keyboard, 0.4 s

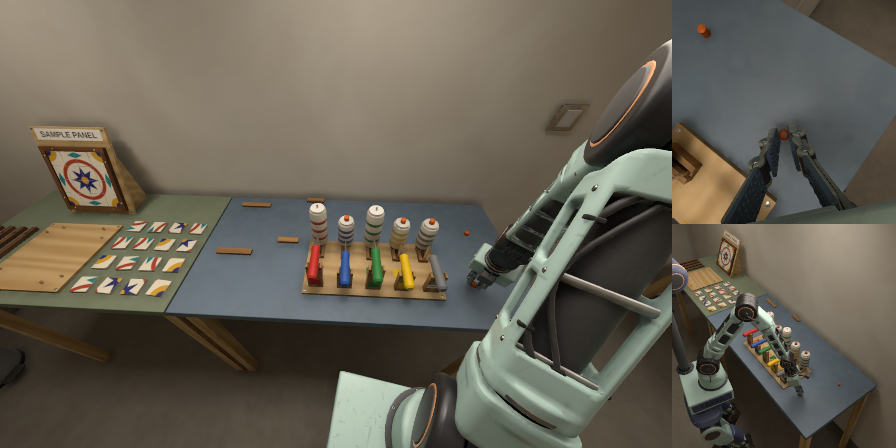R 440 631 362, 21 95 23, 73 0 -68, 16. Base. Camera 675, 0 72 70, 100 0 0

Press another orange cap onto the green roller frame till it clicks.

> a10 r86 w18 q2 x16
